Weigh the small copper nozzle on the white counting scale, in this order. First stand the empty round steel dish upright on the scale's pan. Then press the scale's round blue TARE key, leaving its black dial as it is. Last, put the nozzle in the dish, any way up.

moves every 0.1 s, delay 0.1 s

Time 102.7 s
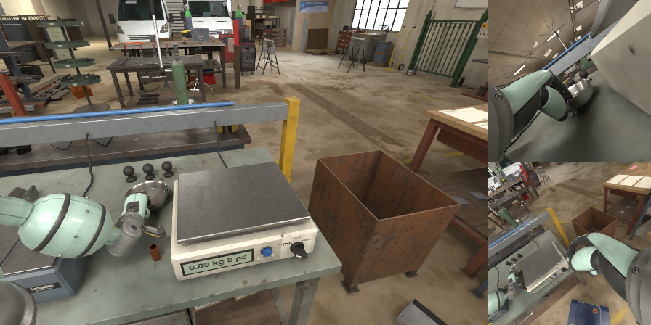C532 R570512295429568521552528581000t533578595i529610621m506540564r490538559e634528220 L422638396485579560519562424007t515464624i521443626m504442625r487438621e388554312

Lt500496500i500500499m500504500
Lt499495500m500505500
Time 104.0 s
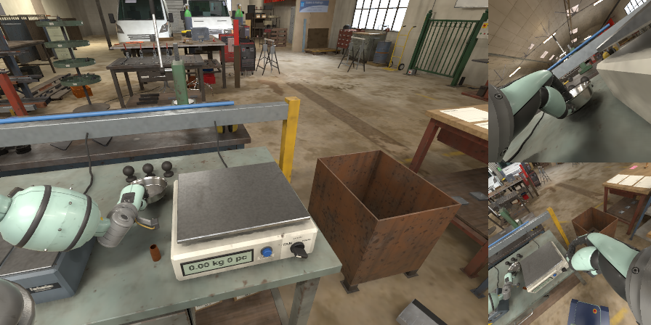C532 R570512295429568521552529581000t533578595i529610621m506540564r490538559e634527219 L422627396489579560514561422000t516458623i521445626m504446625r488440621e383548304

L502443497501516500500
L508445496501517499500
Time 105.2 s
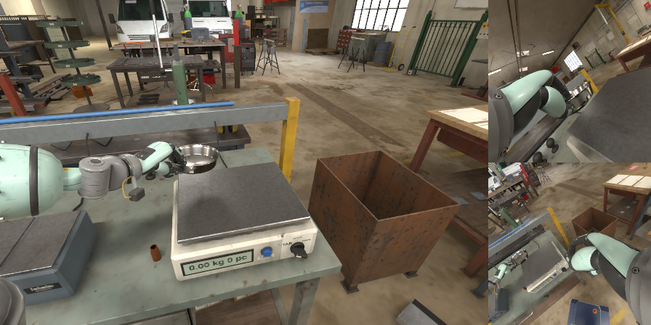C532 R570512295429568521552528581000t533578595i529610621m506540564r490538559e634528220 L462590384530579553460561431000t516458623i521445626m504446624r488441620e375539290

L546503484501514499500
L539506486500513499500
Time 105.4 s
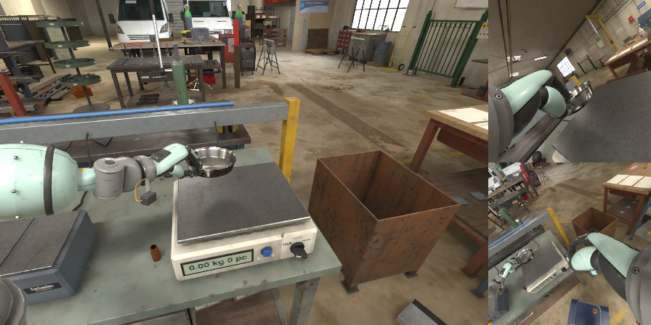C532 R570512295429568521552528581000t533578595i529610621m506540564r490538559e634528220 L474590380536579549453561436000t516458623i521445626m504446624r488441620e377541295

L526507491500510500500
L513506494501507500500
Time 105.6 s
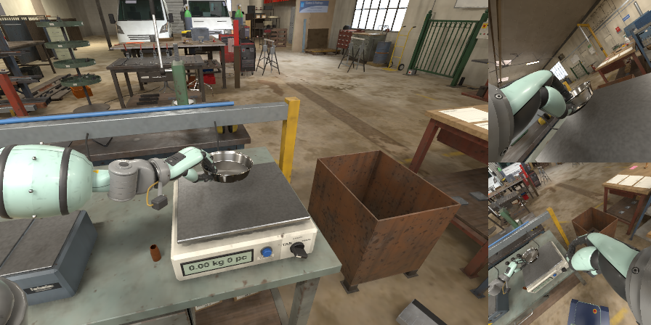C532 R570512295429568521552528581000t533578595i529610621m506540564r490538559e634528220 L483592378541579545447561441000t516458623i521445626m504446624r488441620e380543300

L504503496t504465479i498527486r500503499
L500500497
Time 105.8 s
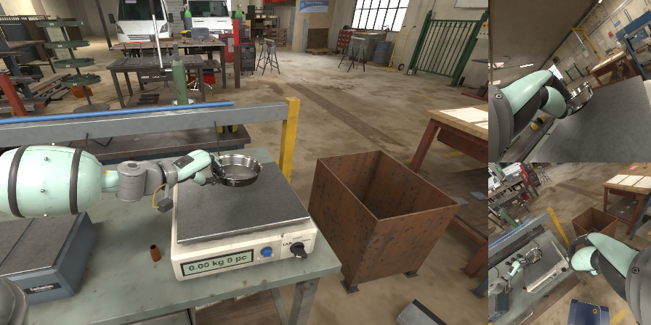C532 R570512295429568521552528581000t533578595i529610621m506540564r490538559e634528220 L486593377543579543444561444000t516458623i521445626m504446624r488441620e381544302

hold
L498499498501500499500
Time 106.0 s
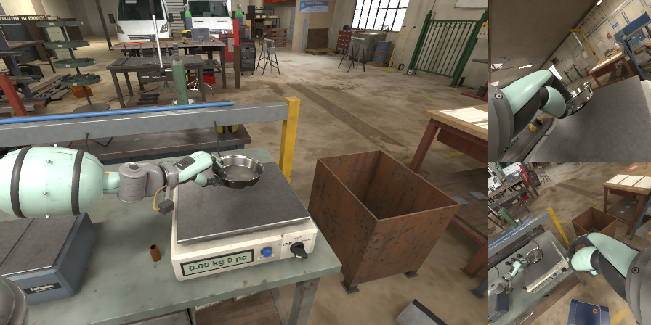C532 R570512295429568521552528581000t533578595i529610621m506540564r490538559e634528220 L487594376543579543443561445000t516458623i521445626m504446624r488440621e381544303

hold
hold
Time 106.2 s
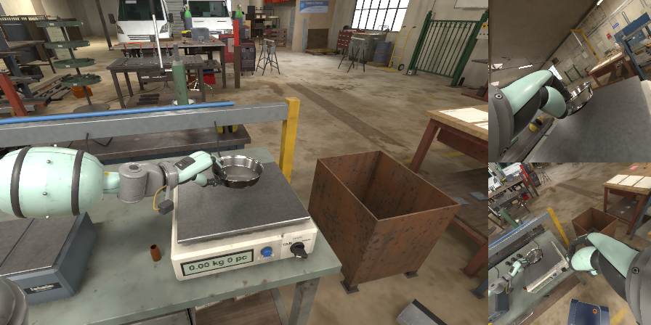C532 R570512295429568521552528581000t533578595i529610621m506540564r490538559e634528220 L487594376544579543444561445000t516458623i521445626m504446624r488440621e381544303

L498503498
L498509498
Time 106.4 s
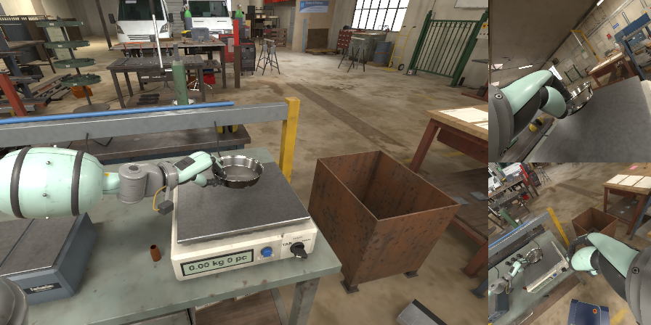C532 R570512295429568521552528581000t533578595i529610621m506540564r490538559e634528220 L487594376544579543444561445000t516458623i521445626m504446624r488440621e381544303

L498514498
L498517498501501499500
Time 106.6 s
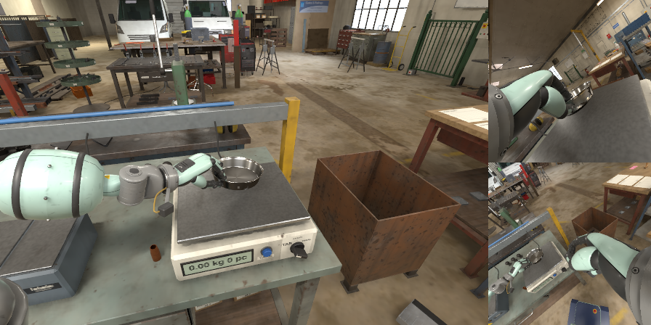C532 R570512295429568521552528581000t533578595i529610621m506540564r490538559e634528220 L487596376544579543444561445000t516458623i521445626m504446624r488440621e381545303

L498515498
L498513498500500500500t502472486i498521490m501509496
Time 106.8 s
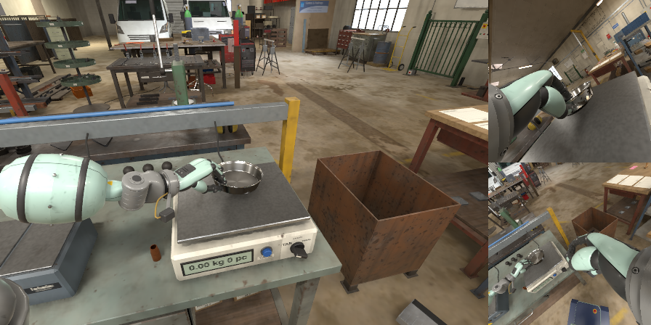C532 R570512295429568521552528581000t533578595i529610621m506540564r490538559e634528220 L487600376544579543443562445000t516458623i521445626m504446624r488440621e382546304

L498509499t500490496i500508497m500503498r500501500
L498505499t500501500i499500500m500499500r500499500
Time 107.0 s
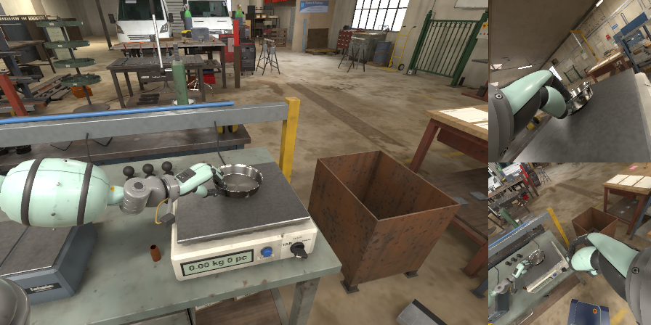C532 R570512295429568521552528581000t533578595i529610621m506540564r490538559e634528220 L487603376544579543443561445000t516458623i522445626m504446625r488440621e383546305

Li499499500
L499500498i499499500m500499500r500499500
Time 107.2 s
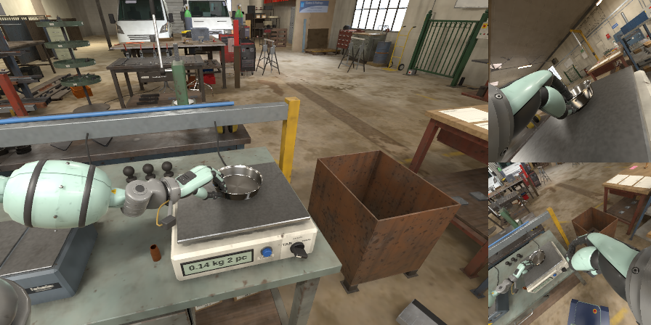C532 R570512295429568521552528581000t533578595i529610621m506540564r490538559e634528220 L487604376544579543443561445000t516460624i522445626m504446625r488440621e383547306

Lt500499500i500499500m500499500r500499500
Lt500501500i499497500m500497500r500497500
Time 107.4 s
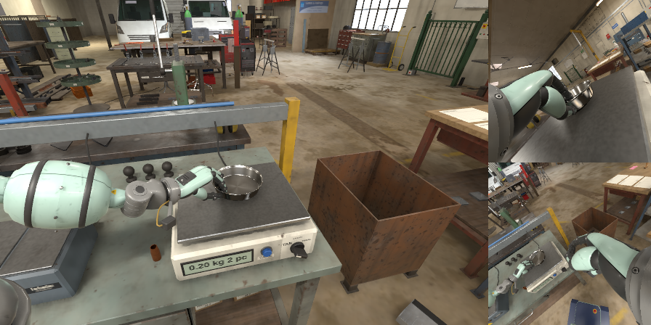C532 R570512295429568521552528581000t533578595i529610621m506540564r490538559e634528220 L487604376544579543443562445002t516461624i521444626m504445625r488439621e383547306

Lt500506499i500493499m500493500r500493500
Lt500511499i500491499m500490500r500489501
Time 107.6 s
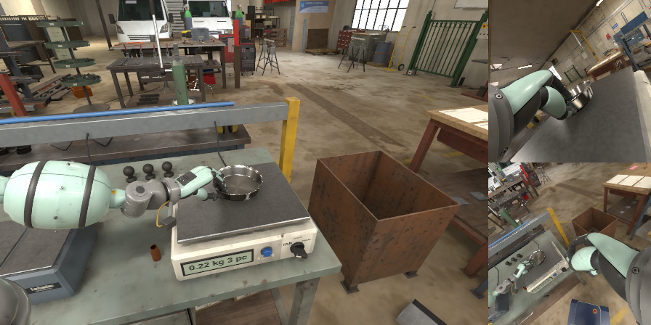C532 R570512295429568521552528581000t533578595i529610621m506540564r490538559e634528220 L487604376544579543443562445004t516462624i521443626m504444625r488438621e383547306

L498501499t499513499i500492499m500491500r500490501
Lt499508500i500495500r500495500
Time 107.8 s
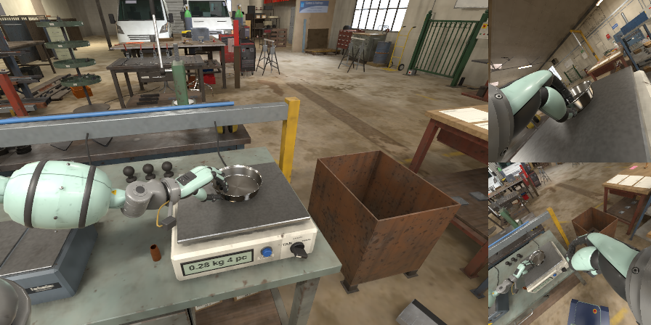C532 R570512295429568521552528581000t533578595i529610621m506540564r490538559e634528220 L487604376544579543443562445014t516467624i521438625m504438625r488432621e383547306

Lt500502501r500499500
Lt500499501r500501500
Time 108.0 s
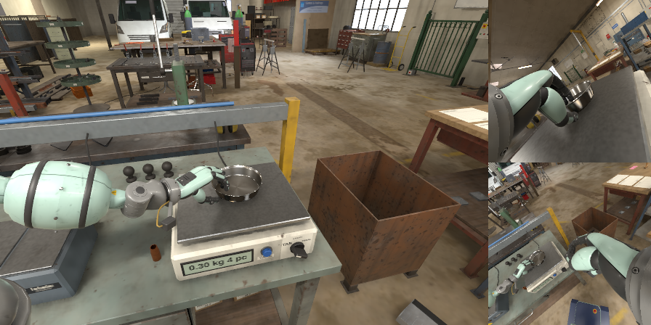C532 R570512295429568521552528581000t533578595i529610621m506540564r490538559e634528220 L487604376544579543443562445027t515475623i521433625m504433625r488427622e383547306

Lr500502500
Lr500503500
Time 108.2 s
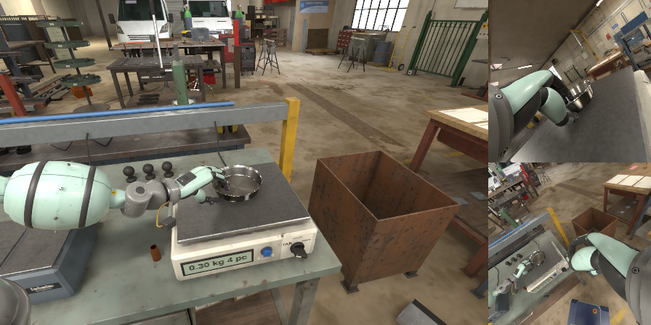C532 R570512295429568521552528581000t533578595i529610621m506540564r490538559e634528220 L487604376544579543443562445027t515474624i521433625m504433625r488428621e383547306

R498503499501499499500 L497497498t500504500i500496500m500496500r500498500
R498511500502498499500 L495492496t500507500i500492500m500492500r500493500
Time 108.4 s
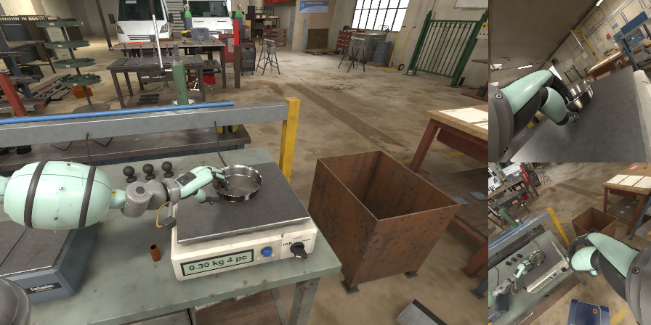C532 R570512295429568521552528581000t533578595i529610621m506540564r490538559e634528220 L487604376544579543443562445026t515474624i521433625m504433625r488429621e383547306

R497523502504497498500 L490485494499499500500t500507500r500494500
R496536503507495496500 L484478492499498499500r500498500
